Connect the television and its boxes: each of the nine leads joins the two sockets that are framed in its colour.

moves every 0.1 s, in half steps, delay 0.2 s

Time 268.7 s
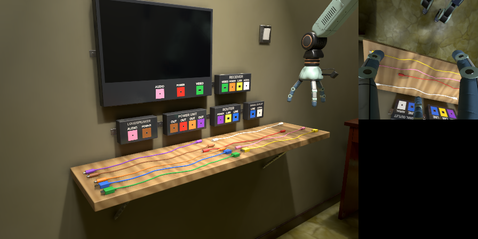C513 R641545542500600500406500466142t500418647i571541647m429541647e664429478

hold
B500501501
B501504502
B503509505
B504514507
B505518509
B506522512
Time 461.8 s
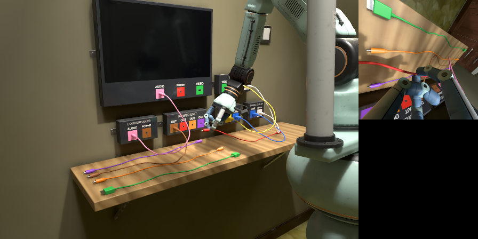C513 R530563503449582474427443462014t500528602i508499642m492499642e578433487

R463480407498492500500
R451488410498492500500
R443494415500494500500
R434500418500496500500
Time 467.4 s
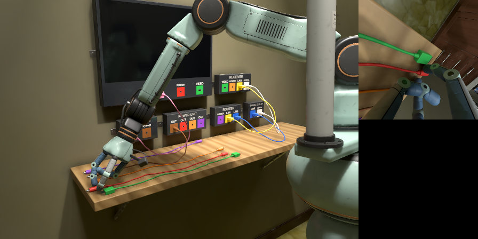C513 R441588433454582465435443450029t500528602i518509646m482509646e523469449

R500498500
R500488500
R500478500
R500472500
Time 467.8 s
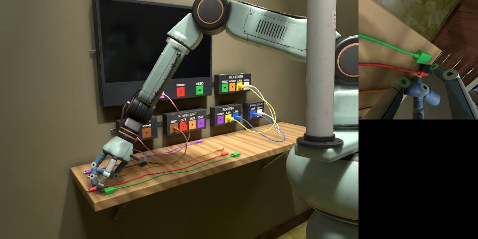C513 R441588433454582465435443450029t500528602i517509646m483509646e523469449

R500474500
R500484500
hold
hold
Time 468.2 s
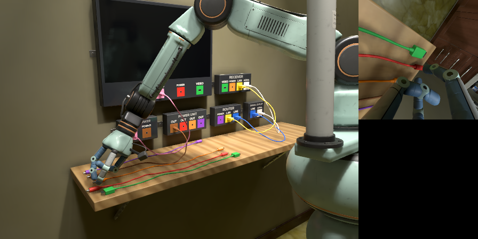C513 R441582433454582465435443450029t500528602i517509646m483509646e525465449

hold
R510476501500502500500
R524450500500506500500
R548440501500510500500
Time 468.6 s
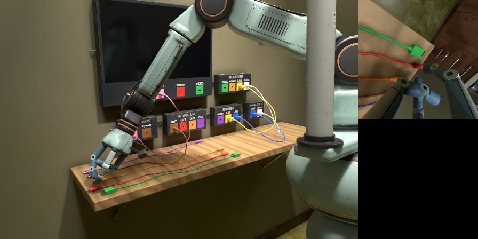C513 R441582433454582465435443450029t500528602i517509646m483509646e525464449

R573442503498516500500
R586450512498522500500
R594458519500524500500
R599464526500524498500
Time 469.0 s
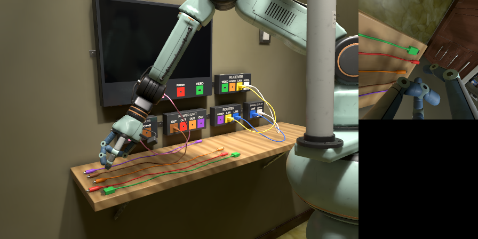C513 R451570434451581469432442456028t500528602i517509646m483509646e533450448

R598468534500526498500
R595470545502528498500
R590472553502528498500
R584474560500528498500
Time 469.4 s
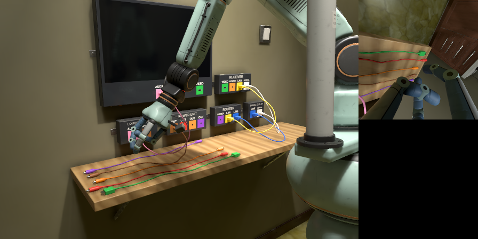C513 R472561439446581478425442470029t500528602i517509646m483509646e546434449

R579476568500528496500
R574478575500528496500
R568480578502528498500
R565482584502530498500
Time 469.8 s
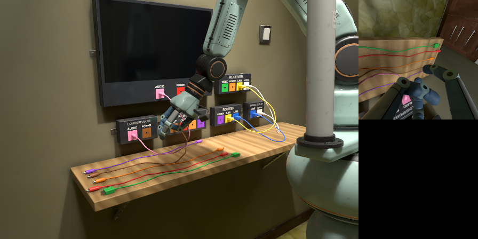C513 R491555453444582490419443486029t500528602i517509646m483509646e560425452

R561484586500530498500
R559490591500532498500
R557496591502532500500
R552502593502534502500
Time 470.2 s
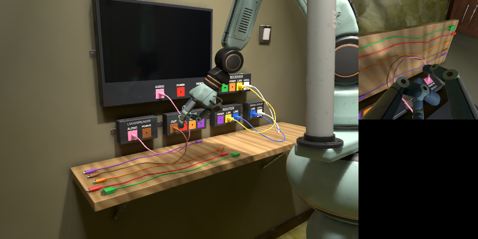C513 R506551471444583503417444505029t500528602i517509646m483509646e571420456

R550510596502538504500
R543520590503538506500
R534530583505538508500
R523544574507538509500
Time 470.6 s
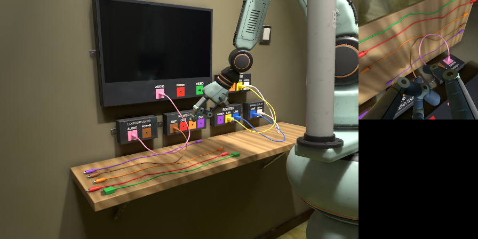C513 R518552491445582517422443525029t500528602i517509646m483509646e576420462

R514552563509536511500
R508560556509534511500
R501568550511534513500
R493576549513536513500
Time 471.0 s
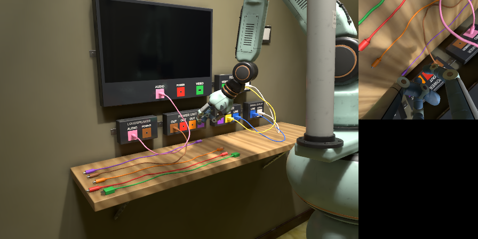C513 R524560508446577535436436543028t500528602i517509646m483509646e570428474

R485578548515534513500
R471580553515530513500
R462576558515526511500
R461552552511516507500
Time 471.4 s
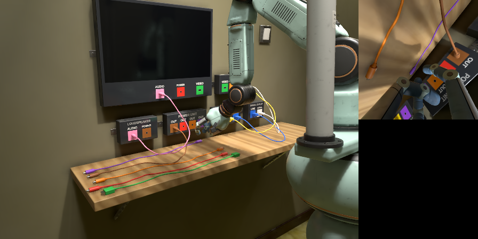C513 R523576519451568554454427551029t500528602i517509646m483509646e556446485

R466528542506508503500
R480512524
hold
R498502500
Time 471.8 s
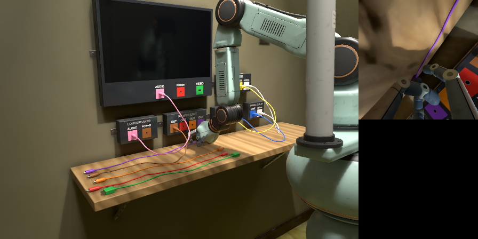C513 R516587531456561565465421551028t500528602i517509646m483509646e547462489

hold
hold
hold
R500500502
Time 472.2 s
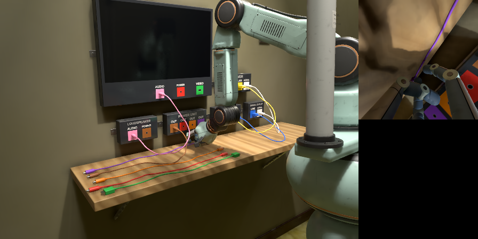C513 R515587532456561566465421550029t500528602i517509646m483509646e546463489

R499500506
R497500510
R497500512
R497500512
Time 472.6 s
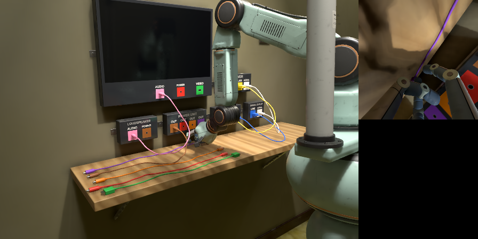C513 R515587533456561566465421550029t500528602i517509646m483509646e547463490

R497500510
R499502510
R499502510
R499502508496500498500
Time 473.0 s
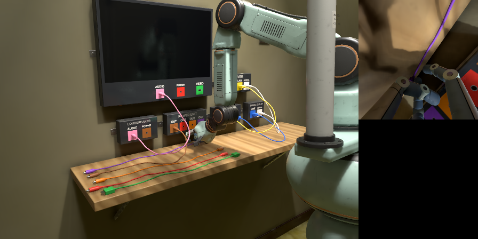C513 R514587535456561566465421550029t500528602i517509646m483509646e548463491

R498506504494500497500
R500508500494500497500
R500510500
R500510500m500500501
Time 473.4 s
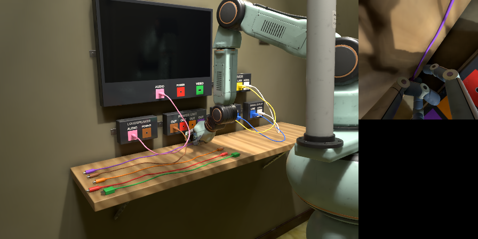C513 R514588537456563564464422552029t500528602i517509646m483509646e548463491

R500510500m499498501
R500510500m499495501
R500498500m498492500
Ri500497501m499489499
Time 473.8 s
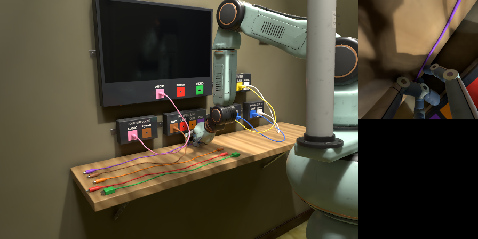C513 R514590537457564563464423553029t500528602i517510646m484513647e548464492

Rm499488497
Ri500499500m500490496
Ri500501499m501491495
Rm501494496
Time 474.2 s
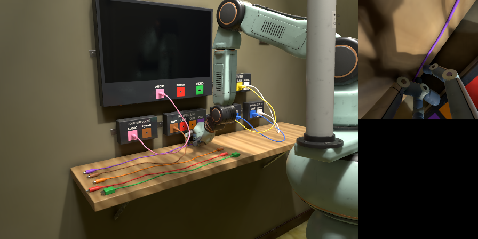C513 R514589537457564563464423553028t500528602i517509647m483508647e548463492

Ri500501500m502497498
R502502498m502500500
Rm502503502
Rm501505504
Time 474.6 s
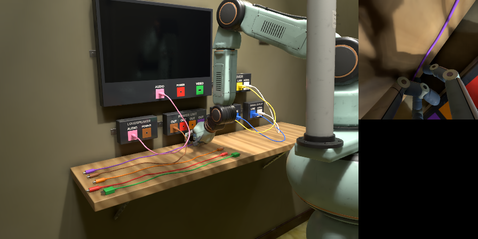C513 R514589537457564563464423553027t500528602i517509646m483506644e548463492

Rm501506504
Rm499502502
Rm499499499
Rm499497498
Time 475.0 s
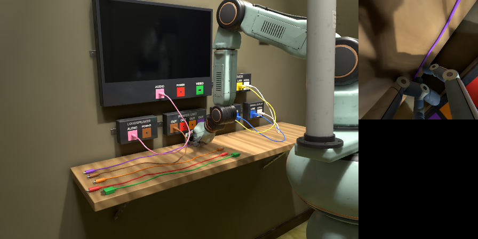C513 R514590537457565563464424553029t500528602i517509647m484512648e548463492

R504500496
R509500485502502500500
R516498476500500498500
R521498472496498496500
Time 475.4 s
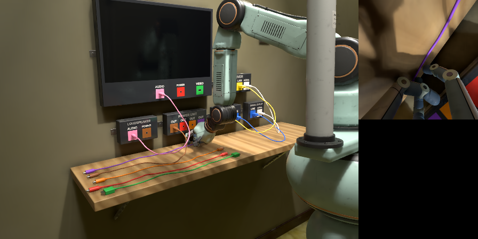C513 R514590536457565563464424553028t500528602i517509647m484510647e548463492

R527498469489496495500
R533498465485492489500
R539496468482490486500
R546496475482490486500
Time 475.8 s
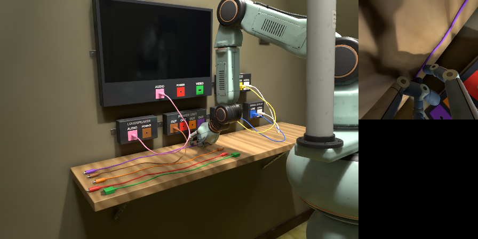C513 R519589530458568560461426556028t500528602i517509647m484510647e549461491

R547498487485492487500
R550498499487494491500
R549498509491496495500
R548500515
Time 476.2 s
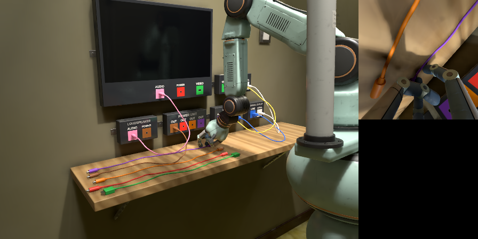C513 R528589524461578549450438561028t500528602i517510647m484510647e556454492

R540500516
R530500517
R516490515
R503474508
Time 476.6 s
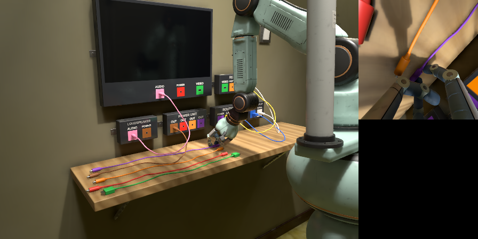C513 R538589527462581545448441562028t500528602i517510647m484510647e564452496

R496472502
R496486500
hold
hold
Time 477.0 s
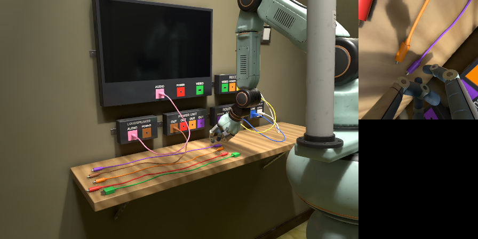C513 R540585529462581545448441562028t500528602i517510647m484510647e567448495

R500500500
Ri503502500m497502500
hold
hold
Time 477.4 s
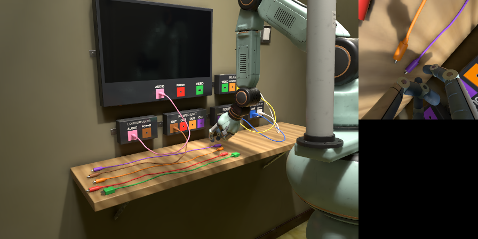C513 R540584529462581545448441562028t500528602i517510647m484510647e567447495

hold
hold
hold
hold
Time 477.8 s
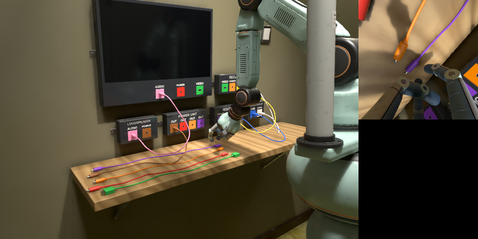C513 R540584529462581545448441562033t500528602i519511647m481511647e567447495

hold
hold
hold
R500476500500506500500
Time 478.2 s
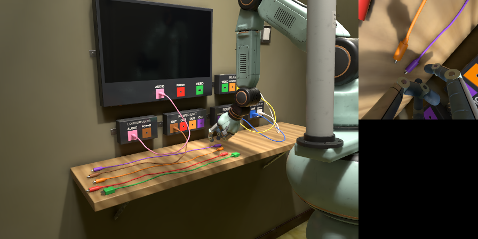C513 R540584529462581545448441562033t500528602i520511647m481512647e567447495

R498452498500514500500
R497454494500524500500
R499472492500532500500
R499486492500538498500
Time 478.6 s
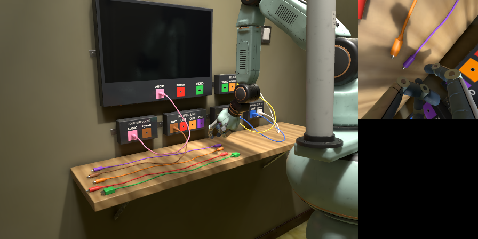C513 R540579529465581547451441565033t500528602i520511647m481512647e568443491

R499494490500538498500
R499502490500536500500
R501506490500538500500
R501506488500538498500
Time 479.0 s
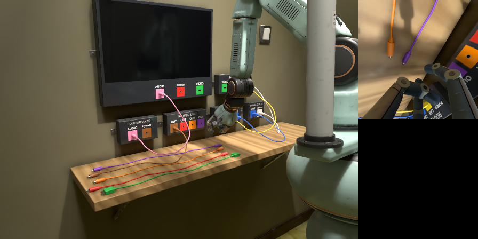C513 R540575527478581554470442575033t500528602i520511647m481512647e563439484

R501506488498538500500
R503508486498538500500
R505508485498536498500
R504508483498536498500
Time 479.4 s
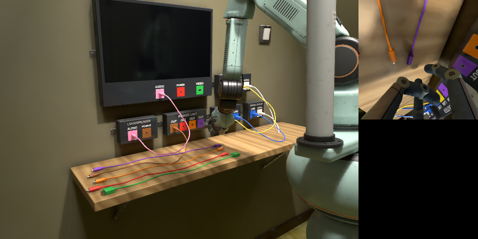C513 R541576525494582557493442581033t500528602i520511647m481512647e557440479

R503508486498538500500
R503506486498538500500
R503502488500536500500
R499500490500538500500
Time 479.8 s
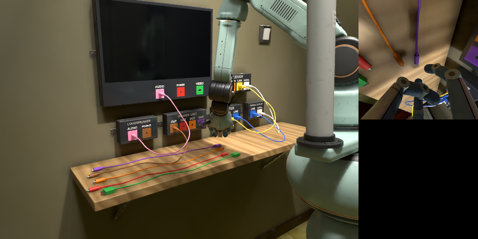C513 R542578521511583555516444581033t500528602i520511647m481512647e552442476

R497498492498538500500
R494494497500536500500
R488492503500536500500
R485490508500538500500
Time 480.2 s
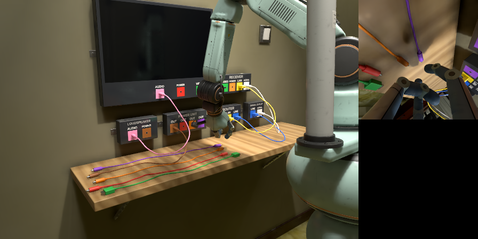C513 R542578519526583550538444574033t500528602i520511647m481512647e549444475

R481488512500540498500
R478494516502538498500
R474504519502536498500
R481524514502526498500
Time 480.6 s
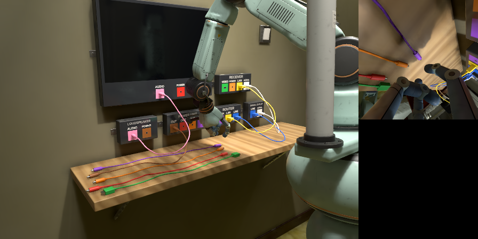C513 R539576520539583541557444560033t500528602i520511647m481512647e547446475

R489536509500514500500
R494526505500506500500
hold
hold
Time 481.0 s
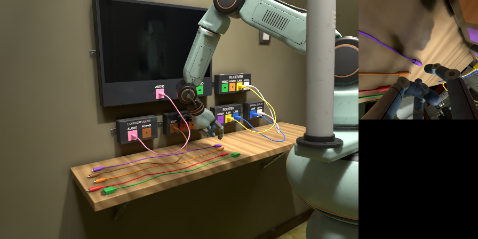C513 R535580523547582533567443547033t500528602i520511647m481512647e543455479

hold
hold
R500504502500498500500
R498510502500496500500
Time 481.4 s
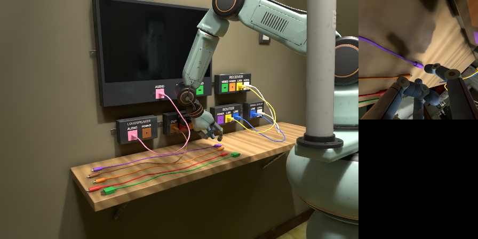C513 R535581523548582532568443546033t500528602i520511647m481512647e543456479

R498512502500494500500
R498510502
R498510500500496500500
R498512500500496500500
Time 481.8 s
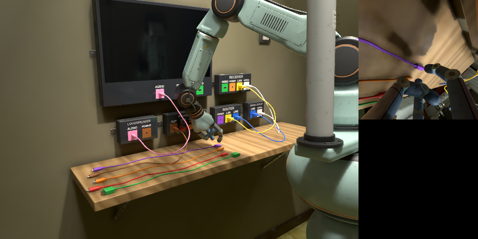C513 R535583524547582534566442548033t500528602i520511647m481512647e542457480

R498512502500496500500
R498510502
R500510500
R500510500
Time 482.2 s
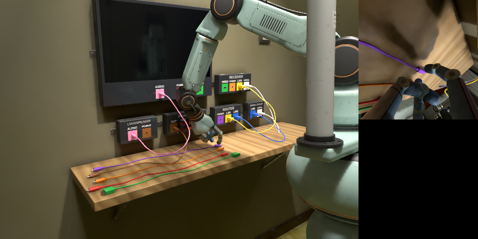C513 R534585524546582535565442550033t500528602i520511647m481512647e541459480

R500510500
R500510500
R500512500
R500512500
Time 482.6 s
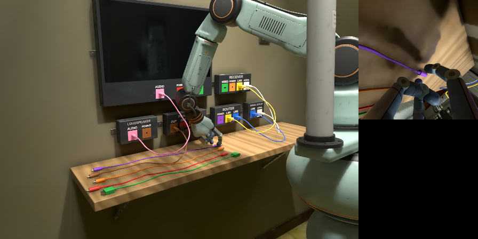C513 R534588524546582535565442550033t500528602i520511647m481512647e541460480

R500510500
R500500500m500499500
Ri501498500
Ri501497500m500498500
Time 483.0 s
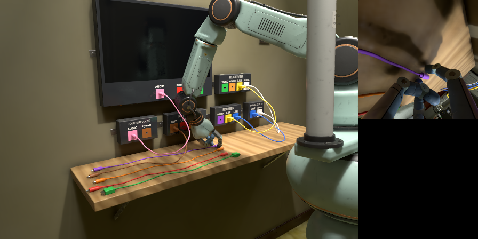C513 R534589524546582535565442550034t500528602i519513647m480513647e540462481

Ri501498500
hold
Ri500498500m499499500
hold
